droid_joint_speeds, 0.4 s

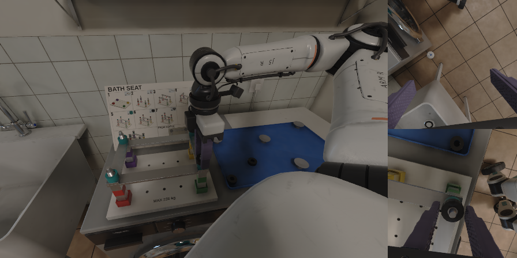R joints 148 69 -137 130 -71 85 173, 326 -298 182, 0 0 -100, -87 50 0, 44. L joints 118 52 -90 107 -67 105 -93, 400 240 286, 0 0 -100, -48 88 0, 128. Torso joints 388. Base. Head -46 37. Camera 131 -62 521, 56 -57 -60, -72 -70 0

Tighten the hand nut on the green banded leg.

[-0.38, 0.12, 0.45, 0.01, -0.08, 0.17, -0.71, 0.66, 0.00, 0.00, 0.00, 0.00, 0.00, 0.00, 0.00, 0.00, 0.000, 0.000, 0.000, 0.000, 0.00, 0.00]
